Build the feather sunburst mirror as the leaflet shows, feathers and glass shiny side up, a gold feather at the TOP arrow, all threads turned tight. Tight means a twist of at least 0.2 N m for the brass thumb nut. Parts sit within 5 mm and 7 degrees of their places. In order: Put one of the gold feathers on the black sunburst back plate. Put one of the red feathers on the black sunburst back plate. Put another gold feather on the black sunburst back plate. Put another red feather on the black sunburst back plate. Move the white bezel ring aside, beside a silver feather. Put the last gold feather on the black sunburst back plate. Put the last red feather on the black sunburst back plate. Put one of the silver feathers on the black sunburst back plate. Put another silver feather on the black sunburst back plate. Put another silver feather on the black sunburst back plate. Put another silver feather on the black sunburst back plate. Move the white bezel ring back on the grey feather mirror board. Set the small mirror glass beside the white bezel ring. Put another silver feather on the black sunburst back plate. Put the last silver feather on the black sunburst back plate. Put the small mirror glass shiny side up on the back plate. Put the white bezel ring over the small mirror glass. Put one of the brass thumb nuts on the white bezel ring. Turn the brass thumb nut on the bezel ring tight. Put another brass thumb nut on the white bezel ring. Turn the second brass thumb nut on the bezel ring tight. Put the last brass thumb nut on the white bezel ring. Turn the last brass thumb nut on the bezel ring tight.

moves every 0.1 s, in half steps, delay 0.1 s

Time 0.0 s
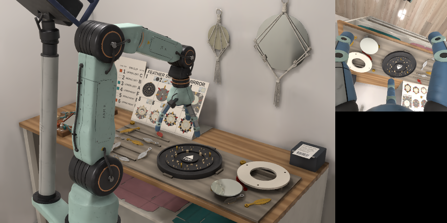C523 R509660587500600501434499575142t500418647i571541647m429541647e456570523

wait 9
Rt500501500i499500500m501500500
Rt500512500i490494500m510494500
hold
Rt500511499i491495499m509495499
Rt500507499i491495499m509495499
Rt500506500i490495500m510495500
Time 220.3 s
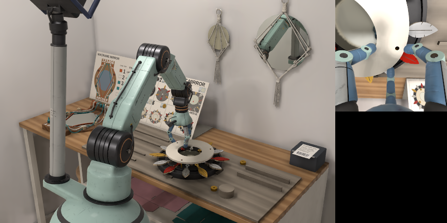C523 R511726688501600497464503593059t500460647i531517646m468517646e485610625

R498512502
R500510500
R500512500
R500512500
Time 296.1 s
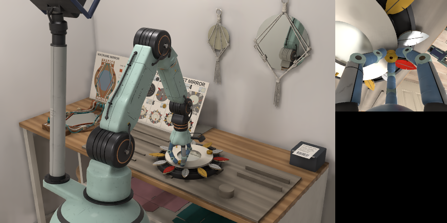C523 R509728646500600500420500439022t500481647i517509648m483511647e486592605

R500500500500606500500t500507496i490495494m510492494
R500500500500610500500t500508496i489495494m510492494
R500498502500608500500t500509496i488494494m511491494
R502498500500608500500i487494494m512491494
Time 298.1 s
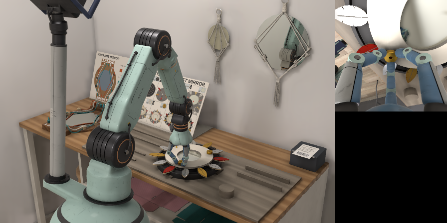C523 R510728646500600500596500471021t500481646i515509646m484509647e486592605

R500498500502610500500
R500498500502608500500
R500498500500608500500
R500498500500608500500
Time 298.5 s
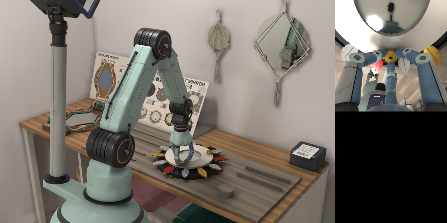C523 R510728646500600501543501410021t500481646i515509646m484509647e486592605

R500498500500606500500
R500498502500602500500
R500498502500564500500
Ri489493494
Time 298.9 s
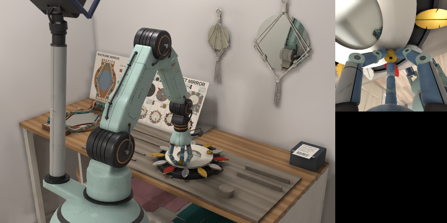C523 R509728646499600501469500405021t500482646i515509646m484509647e486592605

hold
hold
hold
R500498502500494500500t500505498i494496497m506495497
R500498502500482500500t500501500i499500500m501500500
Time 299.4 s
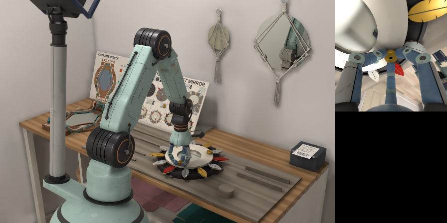C523 R509728646499600501466500406021t500482646i515509646m484509647e486592605

R500498502500448498500t500498500i502501500m498501500
R500498502500412498500t500496500i503501500m497502500
R498500500500398500500
R500500500500396500500
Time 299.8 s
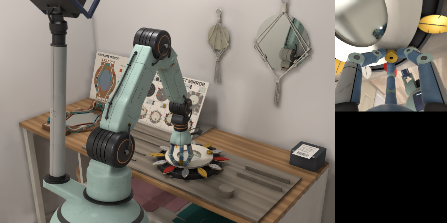C523 R510728646500600501513501401026t500479646i518511647m481510647e486592605

R500500500500394500500i502501500
R500500500500394500500t500499500
R500500500500396500500
R500500500500394500500
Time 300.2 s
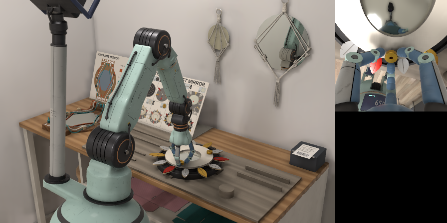C523 R509728646500600501580500441030t500477646i520512647m480511647e486592605

R500500500498394500500
R500500500498396500500
R500500500500396500500
R500500498500396500500
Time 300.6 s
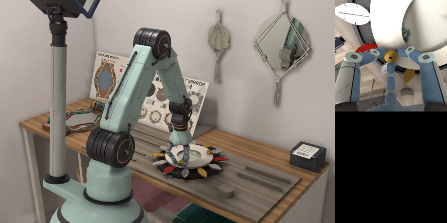C523 R509728646500600500599500517030t500477646i520512647m480511647e486592605

R500500500500396500500
R500500500500394500500
R500500500500394500500
R500500500500396500500
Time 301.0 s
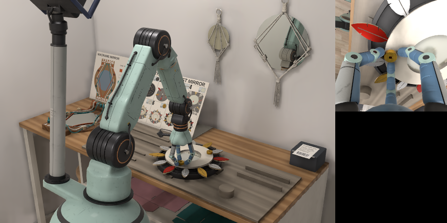C523 R509728646500600501556499583030t500477646i520512647m480511647e486592605

R500500500500396500500
R500500500500396500500
R500500500500394500500
R500500500498396500500
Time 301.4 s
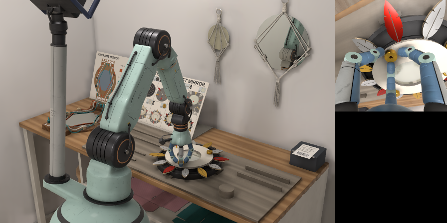C523 R509728646500600501480499598030t500477646i520512647m480511647e486592605

R500500500500396500500
R500500500500394500500
R500500500500394498500
R500500500500394498500
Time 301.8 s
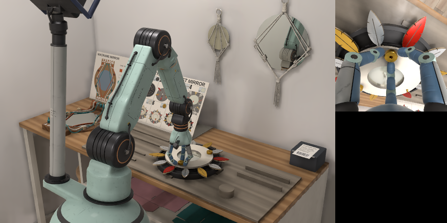C523 R509728646500600500415499553030t500477646i520512647m480511647e486592605

R500500500500396500500
R500500500500396500500
R500500500500394500500
R500500500500402500500
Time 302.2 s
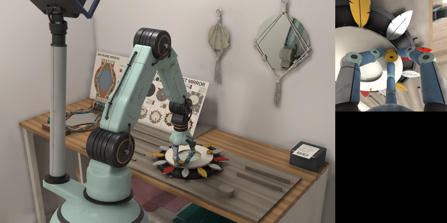C523 R509728646500600501403500477030t500477646i520512647m480511647e486592605

R500500500500438500500
hold
hold
hold
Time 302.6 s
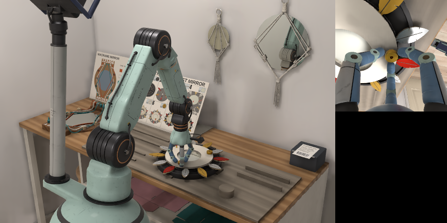C523 R509728646500600501418500443030t500477646i520512647m480511647e486592605

hold
hold
R500502500
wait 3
R500500500500502500500t500505500i496497500m505497500
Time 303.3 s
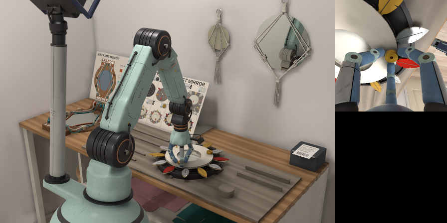C523 R509728646500600501418500443030t500477646i520512647m480511647e486592605

R500500500500508500500
R500500500500518500500i496497500m505497500
R500500500500532500500t500505500i500500499m502500499
R500500500500560500500t500503499i495497498m506497497
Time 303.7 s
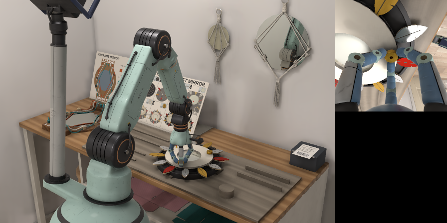C523 R509728646500600501410500455023t500481647i518510647m483510648e486592605

R502500500500586500500t500508496i488494494m512492493
R500500500500598500500t500510495i484492493m514489492
R500500500500600500500t500511494i484492492m515488491
R500500500500600500500t500512494i483491491m516488490
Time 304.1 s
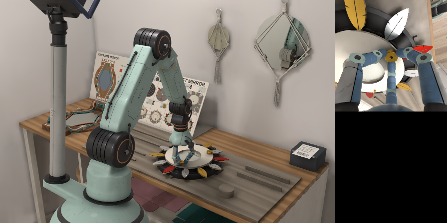C523 R509728646500600501403500523020t500482646i516509646m485509646e486592605

R500500500500602500500t500513493i483491490m517488489
R500500500500602500500m517488490
R500498500500602500500
R500498500500600500500
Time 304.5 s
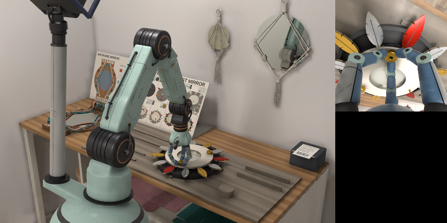C523 R509728646500600500447500585020t500482646i516509646m485509646e486592605

R500498500500596500500
R500498500500580500500
R500498500500564500500
R500498500500554500500
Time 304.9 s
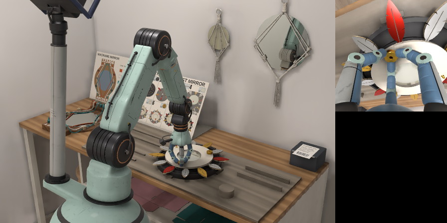C523 R510728646500600500506500600020t500482646i516509646m485509646e486592605

R500498500500552500500
R500498500502552500500i483492491m516487490
R498498500502552500500
R498498500500552500500i481495491m513486491
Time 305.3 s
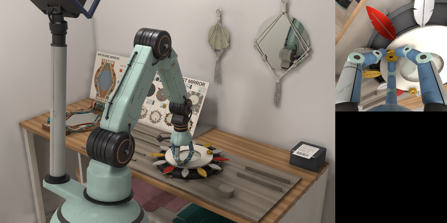C523 R510728646500600501544499590020t500482646i518507646m486510646e486592605

R500500500500486500500
hold
hold
hold
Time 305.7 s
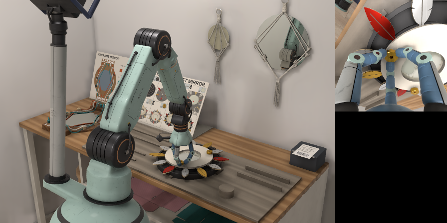C523 R510728646500600501538499593020t500482646i517509646m485507646e486592605

hold
R500500500500518500500
R500500500500532500500
R500500500500526500500
R500500502500516500500
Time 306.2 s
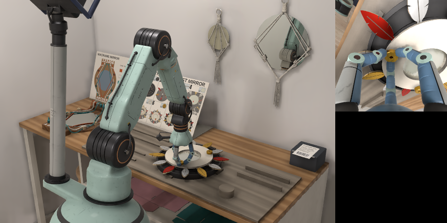C523 R510728646500600500551499586020t500482646i518507646m485507646e486592605

R500500500500500500500
Ri479495491
hold
hold
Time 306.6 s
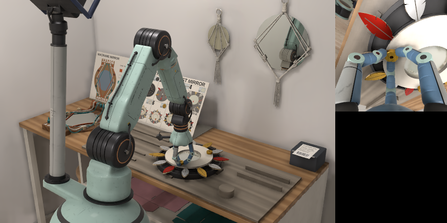C523 R510728646500600501552499586020t500482646i518508646m486507646e486592605

hold
R500500500500502500500
R500500500500512500500
R500500500500522500500
R500500500500526500500
R500500502500528500500t501514494i478496490
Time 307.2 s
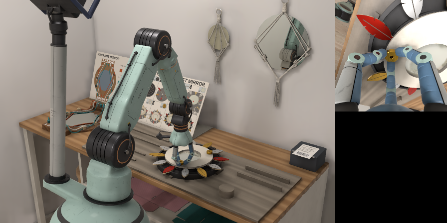C523 R510728646500600501560499580020t500482646i518507647m486508646e486592605

R500500502500528500500
R500500502500528500500
R500500502500528500500
R500500502500526500500
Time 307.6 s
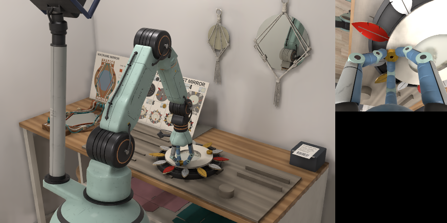C523 R510728646500600500575500566020t500482646i518507647m486508646e486592605

R500500502500520500500
R500500502500514500500t501513493i477498489m512487491
R501500504500510500500
R501500504500510500500
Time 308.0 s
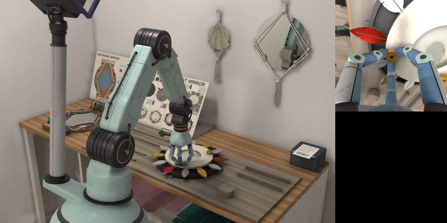C523 R509728646500600500583500556020t500482646i518507647m486508646e486592605

R500500500500500500500
Rt501513494m511486492
hold
hold
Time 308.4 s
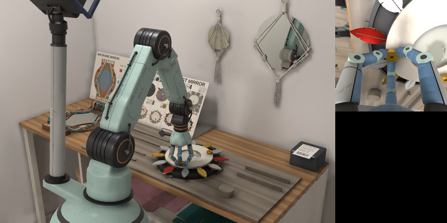C523 R509728646500600500583500556019t500482646i518508646m486508646e486592605

Rt501513494i476499489
Rt501512494i479495490m511490493
R500500502500492500500t500505498i490498497m505495498
R500500502500480500500t500499500i501500500m500501500
R500500500500482500500t500497500i502501500m498501500
R500500500500492500500t500496500i504502500m497502500
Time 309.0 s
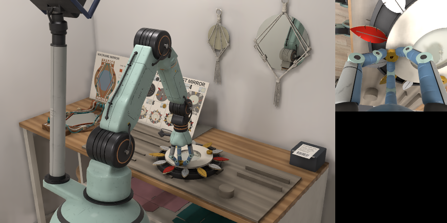C523 R509728646500600500577500564022t500481646i519508647m485508647e486592605

Rt500494500i504504500m493505500
Ri503504500m493505500
Ri501503500m495503500
Rt500497501i501502500m497502500
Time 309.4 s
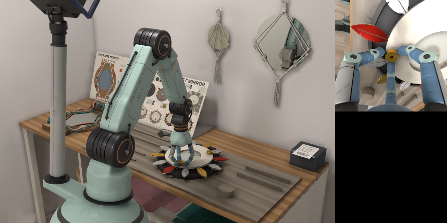C523 R509728646500600500576500565034t500475646i523512647m479512646e486592605

R500484500i501502500m498501500
R500462500
R500450498498500500500t500499500
R500452500
